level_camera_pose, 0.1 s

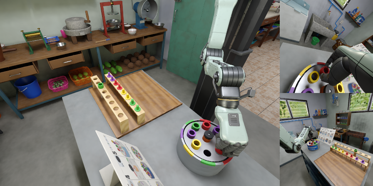R 309 497 267, -2 100 -1, -3 -1 -100, 15, tips 20 32 148, 20 79 150, 8 54 76, -14 52 67. Camera 648, 0 65 76, 100 0 0
R577624317498600499497499400015t500500500i500500500m500500500r500500500

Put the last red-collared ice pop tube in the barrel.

R577626316497600500497500400001t500509498i501491498r500499500
